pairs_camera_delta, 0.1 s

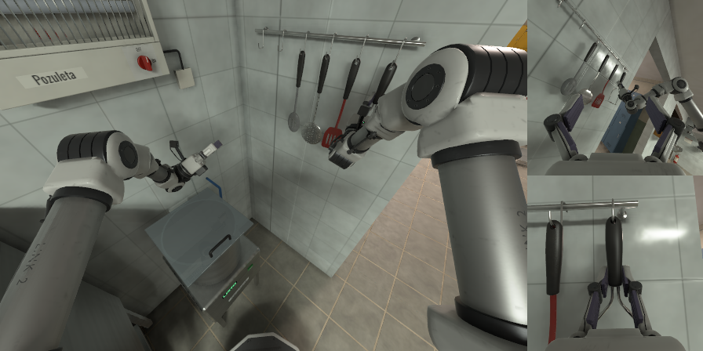R 362 -243 571, 55 -83 10, 76 45 -48, 21. L -159 -110 625, 79 -59 -13, 6 28 -96, 96. Camera 1628, 0 -73 -68

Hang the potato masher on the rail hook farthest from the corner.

R: position x=+0 y=+0 z=-1 rotation rx=+0.5 ry=+0.3 rz=-0.4 grip=+36 | L: position x=+0 y=+0 z=+0
